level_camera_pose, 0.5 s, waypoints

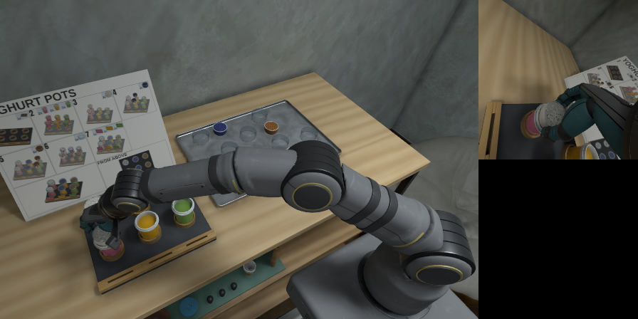R -274 640 354, 0 100 0, -96 0 28, 44, tips 13 11 105, 18 67 105, 3 67 105. Base. Camera 738, 4 73 68, 100 -5 0
R431660339500600500404500528044t500500500i500500500m500500500 B500500500

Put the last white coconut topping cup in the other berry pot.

R431661339500600500404500528030t499500500i500499500m500499500
